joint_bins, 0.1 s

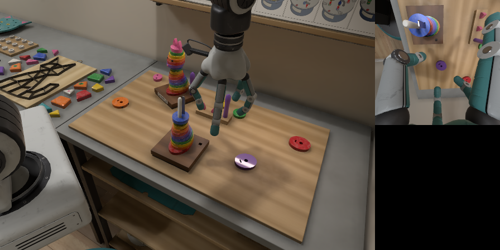R joints 4 9 114 0 55 26, 524 -31 200, 4 0 -100, 87 -50 4, 82, tips 0 -50 147, 113 -36 129, 28 39 147, -28 39 146, -111 -36 131. Torso joints 677. Base. Camera 157 -409 570, 44 62 -65, 83 -56 3

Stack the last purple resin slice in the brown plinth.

133 141 124 129 121 114 132 128 128 128 128 128 128 128 128 128 128 128 128 128 128 128 128 128 128 128
